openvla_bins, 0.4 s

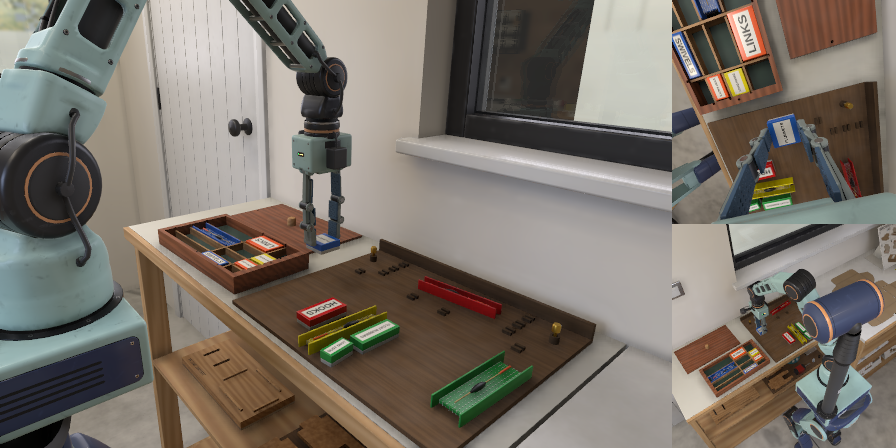R -26 12 931, -1 94 33, 76 -21 62, 46. Base. Camera 433, 1 -94 -34

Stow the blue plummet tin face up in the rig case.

80 119 164 128 124 127 67 128 128 128
